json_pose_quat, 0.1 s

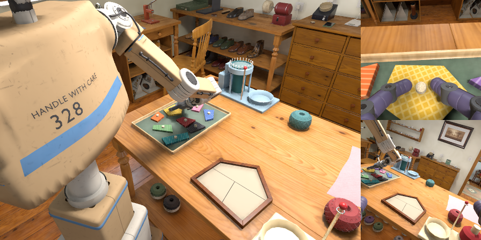R 371 -260 336, 14 99 -7, 95 -11 28, 126, tips 0 -74 146, 0 74 147. L 83 617 32, -69 39 -60, 50 87 0, 21, tips 0 20 146, 0 -18 146. Base. Camera 449 -389 724, -26 77 -59, 95 29 -3
{"right": {"position": [0.371, -0.260, 0.336], "rotation": [0.369, -0.477, -0.555, -0.573], "gripper": 0.126, "thumb": [0.000, -0.074, 0.146], "index": [0.000, 0.074, 0.147]}, "left": {"position": [0.083, 0.617, 0.032], "rotation": [0.432, -0.230, -0.865, -0.114], "gripper": 0.021, "thumb": [0.000, 0.020, 0.146], "index": [0.000, -0.018, 0.146]}, "base": [0.000, 0.000, 0.000]}

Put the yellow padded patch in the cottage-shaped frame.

{"right": {"rotation": [0.369, -0.476, -0.555, -0.573]}, "left": {"position": [0.083, 0.618, 0.028], "thumb": [0.000, 0.019, 0.146], "index": [0.000, -0.019, 0.147]}}
